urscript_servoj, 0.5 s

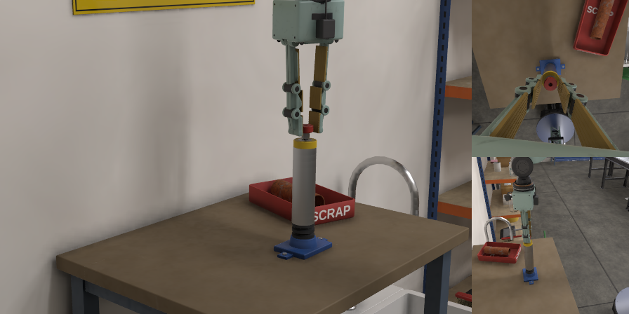R joints 0 41 88 0 51 12, 885 -1 271, 0 0 -100, -21 -98 0, 39. Torso joints 163. Camera -50 1234 577, 65 -72 -24, -74 -67 0
servoj([0.0017, 0.7174, 1.5348, 0.0016, 0.8885, 0.2091])
rq_move(198)
set_torso([0.163])

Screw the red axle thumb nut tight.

servoj([0.0021, 0.7179, 1.5335, 0.0027, 0.8909, -0.5995])
